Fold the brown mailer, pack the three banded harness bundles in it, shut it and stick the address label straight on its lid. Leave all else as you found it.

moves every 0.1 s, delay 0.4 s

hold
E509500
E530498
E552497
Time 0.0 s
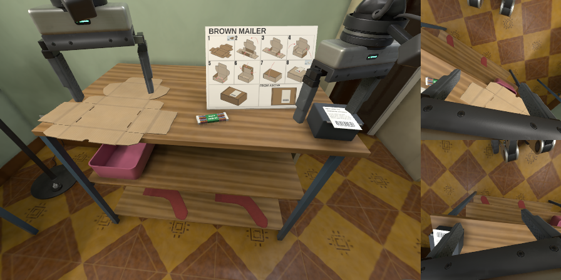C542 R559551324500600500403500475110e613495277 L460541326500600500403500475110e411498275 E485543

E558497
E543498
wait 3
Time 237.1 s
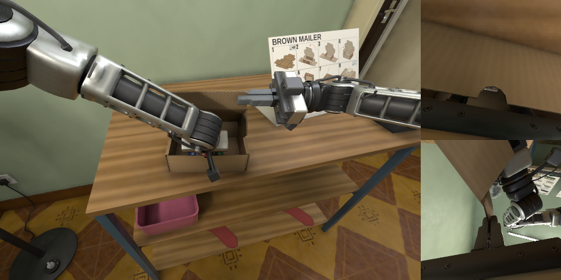C542 R518549341400500499501536407002e613533284 L499598351498581559400500498058e443512305 E500542

L499506509
L498506508
hold
hold
L499506501
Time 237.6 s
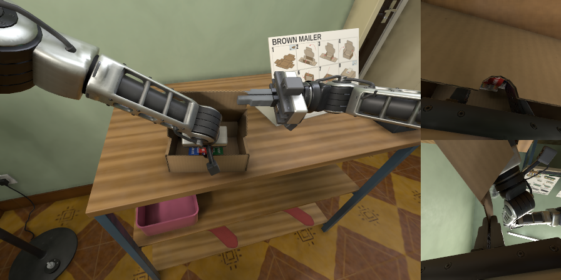C542 R518549341400500499501536407002e613533284 L499598356498581559400500498058e443513305 E500542

hold
L499505501
L499499500
L499492497
L499482489
L500475481
L501473477
L501473475
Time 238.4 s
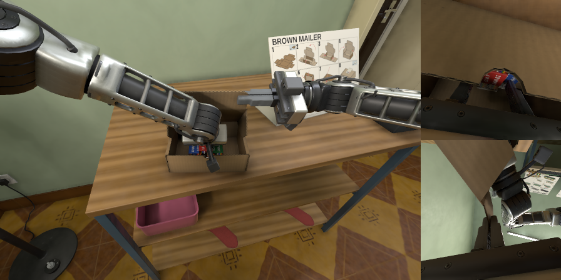C542 R518549341400500499501536407002e613533284 L499598357498581559400500498058e443513305 E500542

L501471472500500500500
L501469469
L501468467
L500467467
L497468468499499499500e492475483
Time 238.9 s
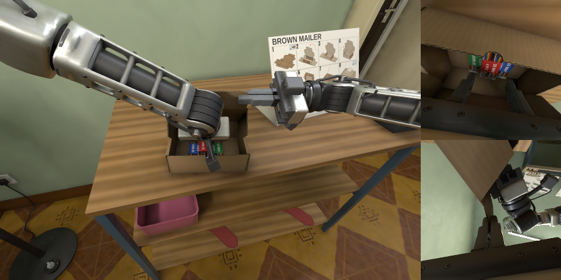C542 R518549341400500498501536407002e613533284 L499585347498581559400499498058e439504302 E500542

L492471470499496497500
L480477475497486491500
R500501499502500501500 L467482480494475484500
R500505493515500501500 L459486484493469481500
R500510486530499501500 L457489487493468480500
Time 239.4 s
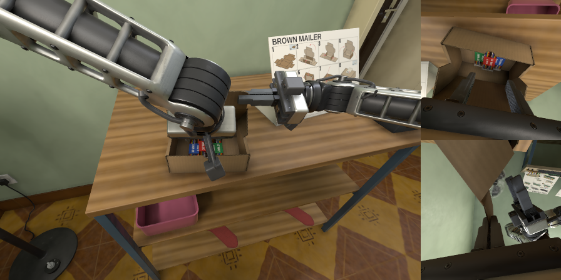C542 R518549341400500498502536407002e613533284 L498568329499581559400500497058e435490294 E500542

R500514484537499501500 L458493494494467481500e454509476
R500516485537500501500 L459499503494467482500e460512478
R501517487537500501500 L461505512494467484500
R501517489538500501500 L462509518495466485497
R500519491538500501500 L464510522496466485500
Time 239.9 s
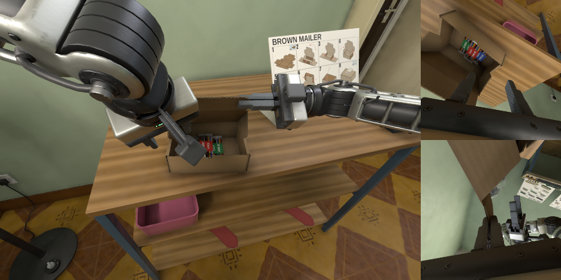C542 R518551338400500498501557418002e615536282 L481558318498586550415525454058e413488284 E500542

R500519492538500501500e501513495 L467510524496467484500
R500520495538500501500 L475510524494468484500
R500518497535500501522 L484509524493469483500e495510501
R500511498522500500500 L491509526492469482500e499508505
R500504498508500500500 L494509527492469481500e501510508
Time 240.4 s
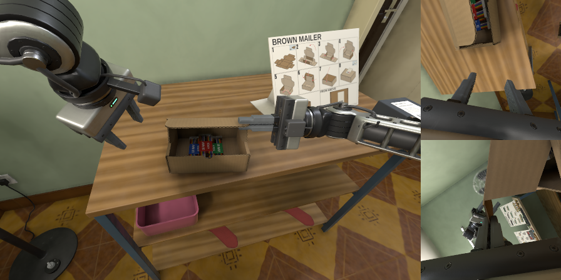C542 R518561331400500498500597476002e617545277 L460560325498592540470538413055e395498275 E500542

R500503489 L496509527492470481500e502510509
R500505479 L497508528492470481496
R501506475 L499507528492469481500
R501505476502500499500 L503508528492470481500
R499496483513499491500 L509509531488472482500
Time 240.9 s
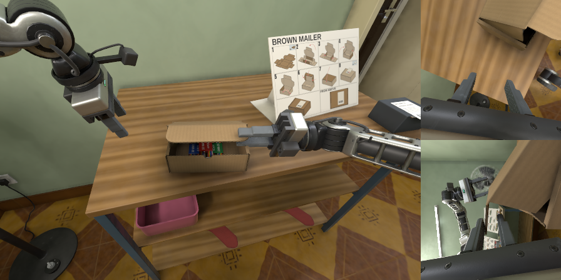C542 R518568329400500498499597524025e617550275 L451565339510595528537523410055e392505276 E500542

R497487489525497483500 L516509534484474483500
R497482493531496480500 L523510535482476482500
R497482494531496480490 L528509534481477482500
R497482495531496480500 L532508531482479483500
R497483496531497480489 L535508526484481486500
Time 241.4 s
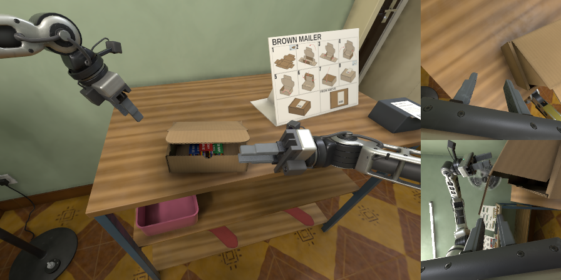C542 R518569317400506498505595532024e622549268 L452570355530593521583486445051e396511284 E500542

R494486501531497480500 L534507518491489492500
R489490507531496480492e490469515 L532506510498496497500
R482497516531496479500 L532506505
R477503524532497480500 L533506503
R475505527532497480500 L534506502
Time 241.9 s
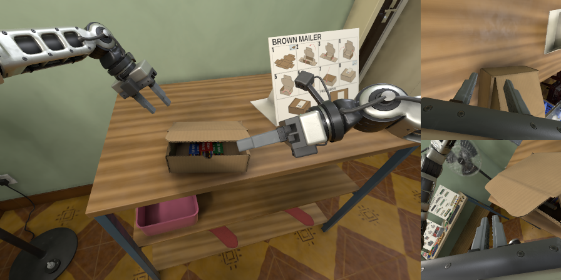C542 R516559314410543506530554579008e624533268 L468575372553585507585448495051e416522300 E500542

R477504525529497481500 L534506502
R486502516518498489500 L531508501
R495500507507500496500 L527510501
L518513500
R500500500 L508516499
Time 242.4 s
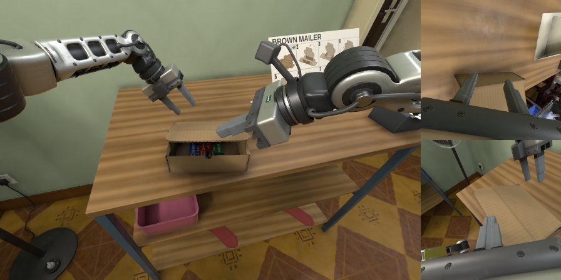C542 R508558322428562530533494594000e613517282 L484578375555583507584445499051e429525305 E500542

L502519498
L501519497
L500512498
hold
hold
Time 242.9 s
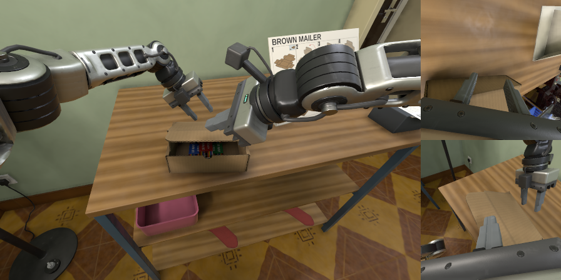C542 R502558327436564543529468590000e607514287 L498584376554584507584445499051e438529307 E500542

R507500492487503507500 L500487500
R514498484473506513500 L500474500e499481499
R517496481469507515500 L499469496e493479498
R516496481469507515510 L497473491e486481496
R515496481469506515507 L493480487
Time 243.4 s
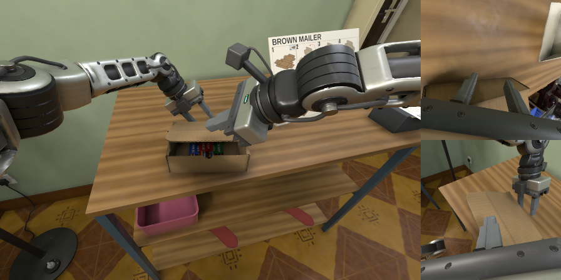C542 R502559327436564543529468590000e607514287 L498590375555583507584445498051e437532307 E500542

R515496482469506515500 L493486484
R513499486468507515500 L496496486
R510502491468507515506 L499505489
R507504495469506515500 L500507494
R505504498469506515500e504515495
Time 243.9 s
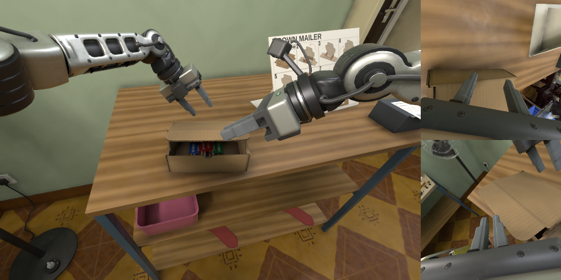C542 R511556318423561516541529587005e618522277 L497576372554584508584446498051e431521305 E500542

R504505501469507515500
R504506503469507515507
R504507503469507515500
R504507504469507515509
R504507505469507515500
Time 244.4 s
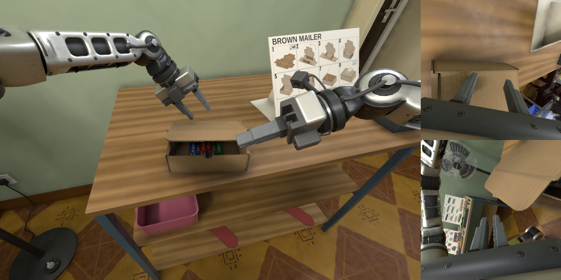C542 R516557313409542497535578553010e623532270 L496576367555584507584445498051e426519303 E500542

R504506505471506514500
R503504503483504508500
R501501501495501503500
hold
hold
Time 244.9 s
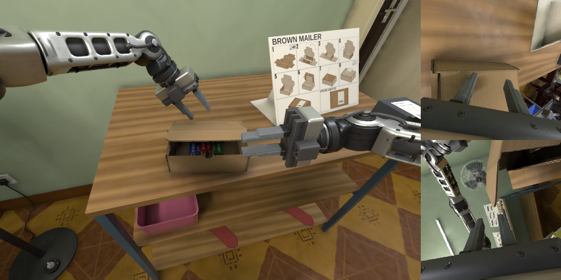C542 R518561315400508495508599488026e623542268 L496576367555583507584445498051e426519304 E500542

R499503508
R499505517501500499500
R499506521502500500500
R500506520502500500500
R500504515
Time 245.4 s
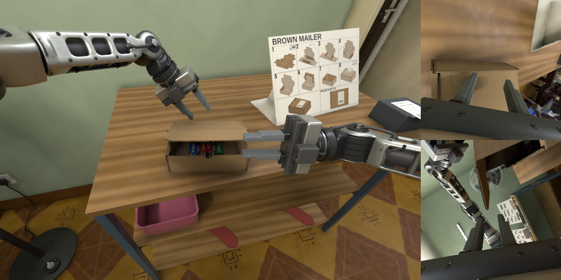C542 R519562316400499498500596473026e623545267 L496576367555583507584445498051e426519304 E500542

R500502509500500500474
R500501504
hold
hold
R500500500501501500500
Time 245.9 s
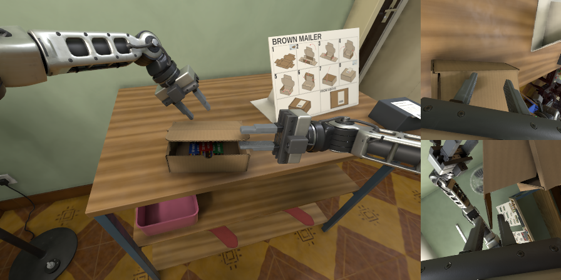C542 R519565325400500497501597475026e619547274 L496576367555584507584445498051e426519304 E500542

R500498502503501500500e500496501
R500496504508500500500
R499499505519500500500
R499502505529500501500
R500503507535500501500
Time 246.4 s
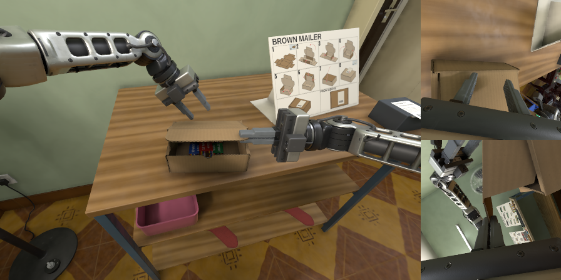C542 R519565326400500497500597475002e618547274 L496576367555583507584445498051e426519304 E500542

R500504509536500501500
R500505511537501501500
R500505512537501502500
R500504512534501502500e493509505
R499504511529501501500
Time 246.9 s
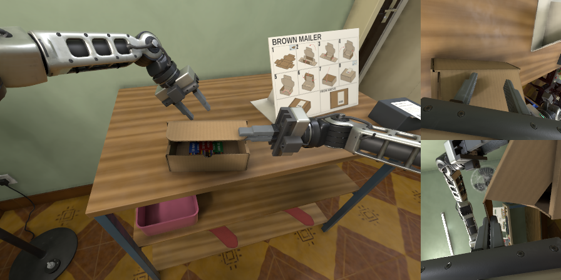C542 R519566329400500497500599515002e617550275 L496577367555583507584445498051e426520304 E500542

R499502507520501501500
R500501504510501501500 L500500499
hold
R500499502502501501500
hold
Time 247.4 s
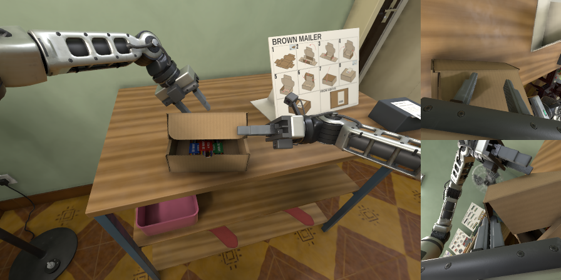C542 R519568335400500497498574568002e613555278 L496576367555583507584445498051e426519303 E500542

hold
R500494498486500500500
R500490495471500500500
R499488492463500500500
R500487493460500499500
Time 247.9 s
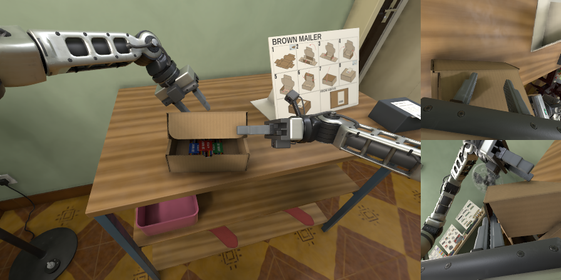C542 R519569336400500497498564577002e612556278 L495576367554584508584446498051e426519303 E500542

R500487495462500499500
R500489497468500499522
R500494499482500499500e502490501
R500498500494500500500e500494502
hold
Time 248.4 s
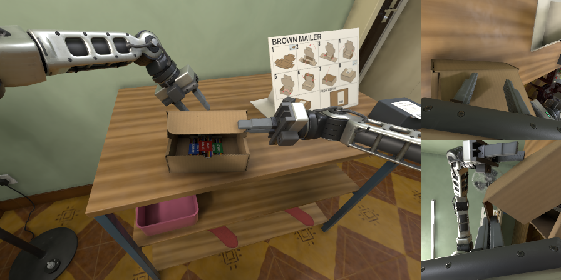C542 R519563333400500497499596528002e615551277 L495576367554584507584446498051e426519304 E500542

R500500498 L500501502
R500499490499500500500 L501499509
R501499482497500500500 L503499517
R501498478497500500500 L505506520
R501497478499499499500 L507516519
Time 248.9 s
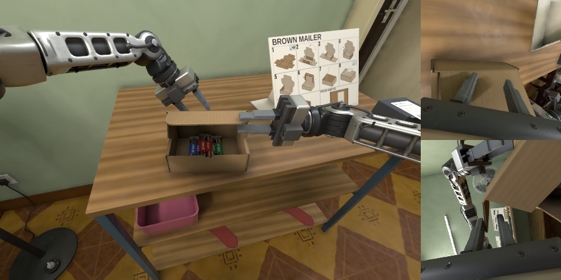C542 R519560333400500497500600504024e616547278 L496576367554584507584446498051e426519304 E500542

R500495483511497493500 L505521512
R498493490525496486500 L502521504
R497491493531495483500 L500521500
R498491494531495483491 L500520499
R499491494531495483500 L500513499
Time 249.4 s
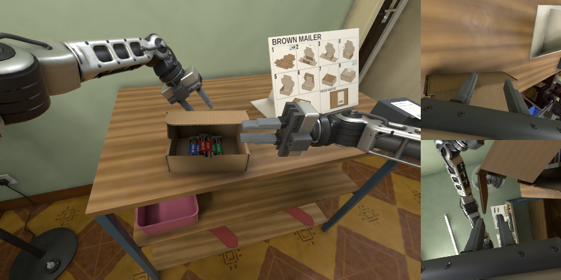C542 R519559324400500497500600501024e620545272 L498580375555584507584445498051e436525307 E500542

R499491495531494483493
R498492497531494483500
R497494500531495483497e498478502
R492495506531495483500e495476507
R486495512531495483495e488477515
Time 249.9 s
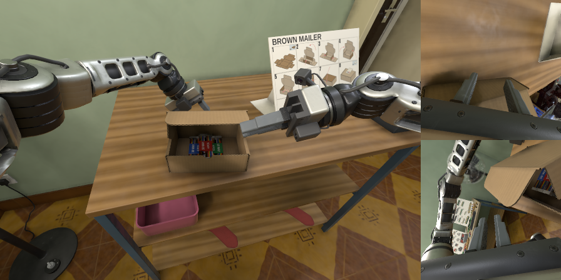C542 R518555319405532497526581553015e622535271 L498590375555583507584445498051e438531307 E500542

R480498520531495483500e481476522
R477500525531495483500e474475526
R476500528531496483500e471473525
R478499526529496484500
R486499516518498490500
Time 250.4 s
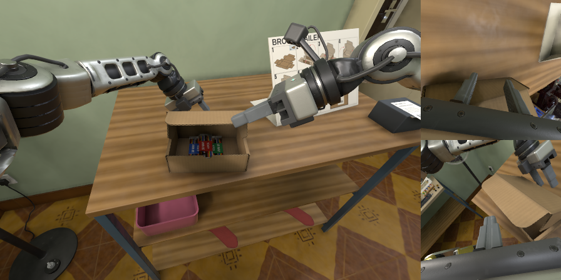C542 R513551322422559519536519591000e619523275 L498590375555584507584445498051e438531307 E500542

R496500506
hold
R500500500500500500500
R500501500
R500508498 L500500497
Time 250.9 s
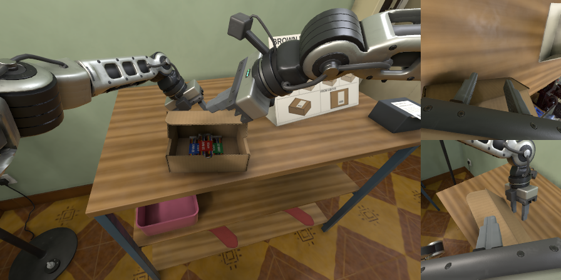C542 R503551334436564542528469591000e606511286 L498590375555583507584445498051e438531307 E500542

R501516497 L501500494
R500520496 L500500494
R500520495 L500500494
R500523494
R501525495
